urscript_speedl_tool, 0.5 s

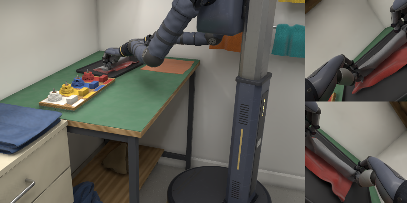R -136 550 2068, -41 88 22, -83 -47 31, 0, tips 16 52 119, 22 61 126, 3 55 124, -12 51 122, -27 53 109. L -235 552 1881, -41 89 22, 72 46 -52, 0, tips 19 -47 121, 21 -60 126, 4 -43 123, -13 -47 121, -27 -49 110. Base. Camera 596, 0 38 93, 100 0 0

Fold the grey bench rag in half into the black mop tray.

speedl(in_tool([0.002, -0.012, 0.001, -0.02, 0.00, 0.00]), a=5) # right
rq_move(255) # right
set_thumb([0.000, 0.000, 0.000]) # right
set_index([0.000, 0.000, 0.000]) # right
set_middle([0.000, 0.000, 0.000]) # right
set_ring([0.000, 0.000, 0.000]) # right
set_little([0.000, 0.000, 0.000]) # right
speedl(in_tool([0.001, 0.011, 0.000, 0.02, 0.00, 0.00]), a=5) # left
rq_move(255) # left
set_thumb([0.000, 0.000, 0.000]) # left
set_index([0.000, 0.000, 0.000]) # left
set_middle([0.000, 0.000, 0.000]) # left
set_ring([0.000, 0.000, 0.000]) # left
set_little([0.000, 0.000, 0.000]) # left
set_base([0.000, 0.000, 0.000])
